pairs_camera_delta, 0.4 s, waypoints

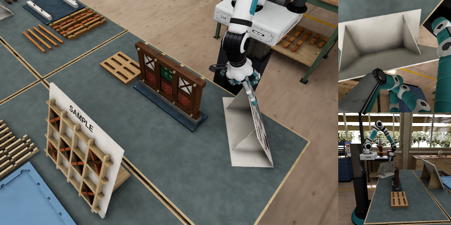R 299 -122 952, 33 44 84, 83 -55 -4, 32, tips 0 9 136, 89 -29 145, -13 12 141, -27 36 146, -117 -18 128. Base. Camera 1007, -1 -59 -81

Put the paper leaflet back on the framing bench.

position x=+7 y=+10 z=-6 rotation rx=+0.2 ry=+6.0 rz=+8.6 grip=-1 thumb thumb_x=+0 thumb_y=-32 thumb_z=+10 index index_x=+22 index_y=-7 index_z=-15 middle middle_x=+27 middle_y=+8 middle_z=+5 ring ring_x=+11 ring_y=-14 ring_z=+0 little little_x=+4 little_y=-17 little_z=+1 | base forward=+0 left=+0 turn_left=+0.0
